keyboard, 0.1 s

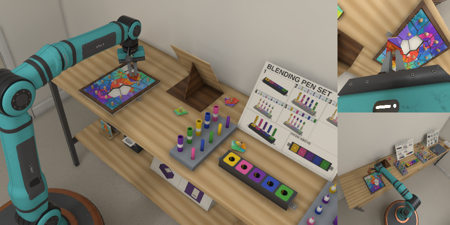R -163 956 1243, 1 100 -1, -98 1 -22, 11. Base. Camera 1092, 0 69 72, 100 1 0

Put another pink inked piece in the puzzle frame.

> a10 f18 w8 e2 x11
